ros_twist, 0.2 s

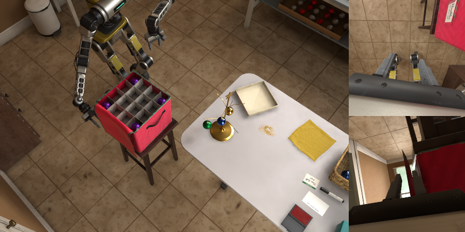R 360 -606 699, 86 -7 -50, 8 100 0, 26. L 434 -65 1006, 0 0 -100, -34 -94 0, 56. Base. Camera 1385 -1103 2569, -31 38 -87, 81 58 -3

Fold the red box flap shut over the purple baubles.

right_twist: {linear: {x: 0.126, y: -0.013, z: -0.079}, angular: {x: 0.00, y: 0.00, z: 0.00}}
right_gripper: {position: 0.026}
left_twist: {linear: {x: 0.000, y: 0.000, z: 0.000}, angular: {x: 0.00, y: 0.00, z: 0.00}}
left_gripper: {position: 0.056}
cmd_vel: {linear: {x: 0.000, y: 0.000}, angular: {z: 0.00}}
